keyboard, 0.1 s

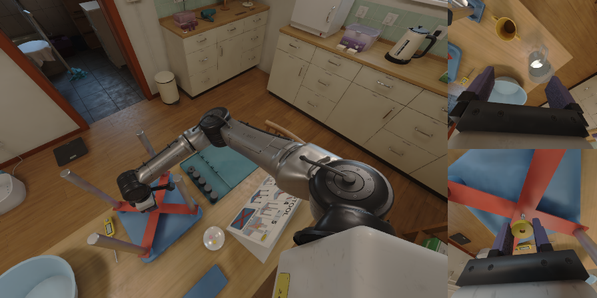R -286 676 220, 0 100 0, 47 0 -88, 37. L -311 498 -301, 0 100 0, -38 0 -92, 94. Base. Camera 808, 0 81 58, 100 0 0

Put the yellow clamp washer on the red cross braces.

R> f7 x10
